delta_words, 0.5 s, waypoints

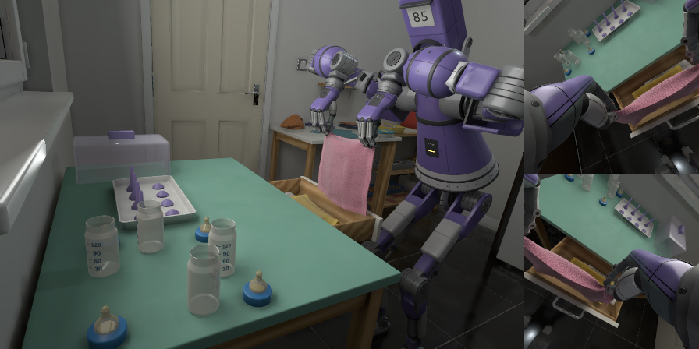R 235 159 1056, 25 96 13, -85 28 -45, 0, tips 18 46 122, 26 57 126, 4 54 124, -13 51 121. L 326 159 885, 25 96 13, 85 -28 45, 0, tips 16 -43 122, 20 -58 125, 4 -58 125, -12 -53 122. Base. Camera 1142, 2 30 95, 100 -7 0

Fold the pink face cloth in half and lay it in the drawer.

R right 7 down 34 away 17 tipaway 1 tipright 2t501522488i494481492m501494497r500500500 L right 7 down 34 away 17 tipaway 1 tipright 2t503477488i500517493m501508496r500500500 B500500500
